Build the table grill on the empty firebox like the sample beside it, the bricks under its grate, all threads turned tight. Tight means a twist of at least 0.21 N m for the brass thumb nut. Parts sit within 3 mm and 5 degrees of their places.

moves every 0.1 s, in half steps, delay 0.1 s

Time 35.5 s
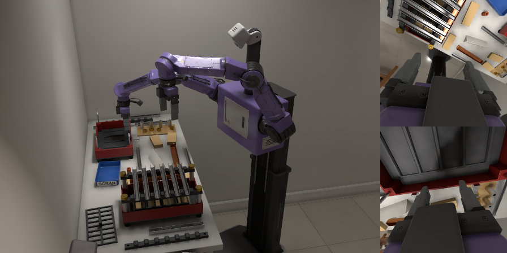C526 R409739726501600501475499597065e480652697 L476669619500600500450500587094e559625615

R575514505498410500500e539464483
R587532505500396500500e540466485
R590538506500390500500e537466492
R588540507500390500500e535466500
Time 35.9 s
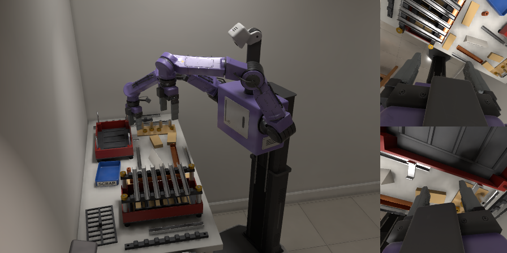C526 R423741727500600500428500569065e486645694 L476669619500600500450500587094e559625615

R588540507500390500500e530466507
R587538505500390500500e526466517
R587536505500394500500e523466521
R575530505500410498500e516472525
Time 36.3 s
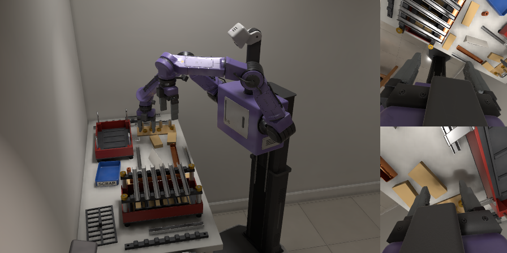C526 R439748728499600500400499507065e492639695 L476669619500600500450500587094e559625615

R557524505500430498500e509480523
R531514503500458498500
hold
R504502499500496500500
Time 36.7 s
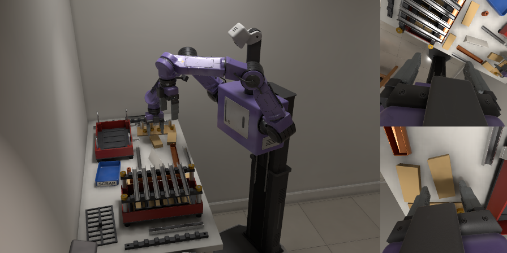C526 R448753729500600500406500467065e495635699 L476669619500600500450500587094e559625615

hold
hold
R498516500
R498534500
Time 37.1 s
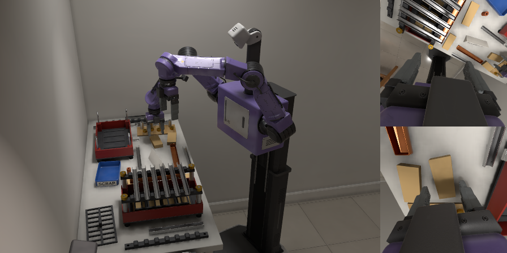C526 R448753729500600500406500467065e495634700 L476669619500600500450500587094e559625615

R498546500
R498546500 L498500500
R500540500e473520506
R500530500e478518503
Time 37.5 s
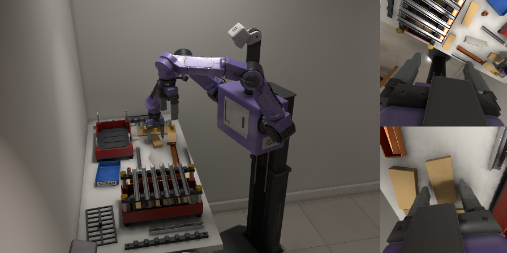C526 R448761729500600500406500467065e490637702 L476669619500600500450500587094e560625615

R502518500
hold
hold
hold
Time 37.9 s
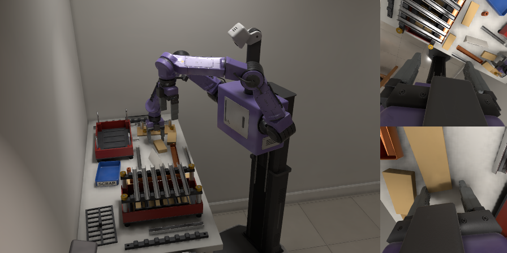C526 R448764729500600500406500467065e487640702 L476669619500600500450500587094e559625615

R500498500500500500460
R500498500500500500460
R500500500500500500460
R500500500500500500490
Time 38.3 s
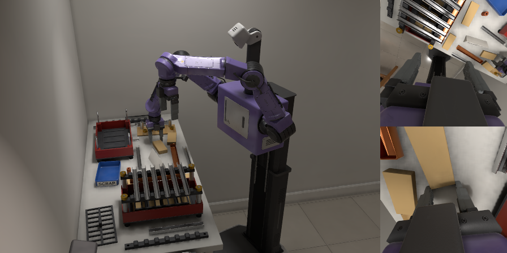C526 R448764729500600500406500467050e487640702 L476669619500600500450500587094e559625615

R500500500500500500490
R500500500500500500490
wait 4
R500472500
R498442500500502500500
R490404502500508500500e561462478
R479384505500518500500e561466478
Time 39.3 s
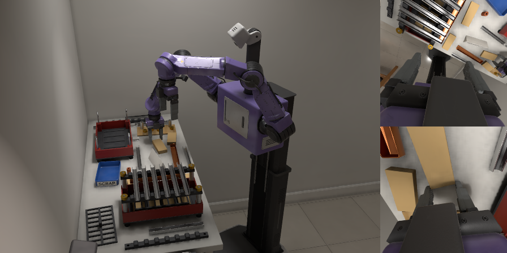C526 R448760729500600500406500467050e490637701 L476669619500600500450500587094e559625615

R451388511498540500500e537484481
R424410519498560500500
R403448526498574498500
R396478530500578498500
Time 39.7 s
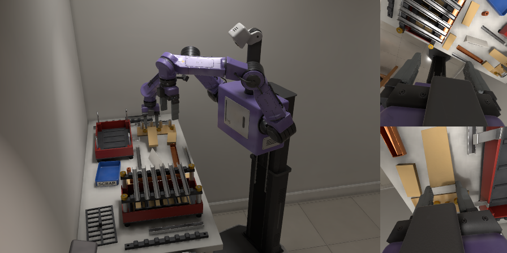C526 R441741731499600500401499488050e497634698 L477669619500600500450500587094e559625615

R396498530500580500500e430550516
R396504528500582502460e432556518
R415506522500570502500
R449504512500542502500
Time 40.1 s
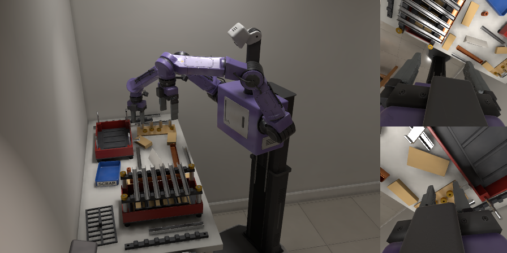C526 R422738736501600499407501536032e485642701 L476669619500600500450500587094e559625615

hold
hold
hold
R512504491500472500515
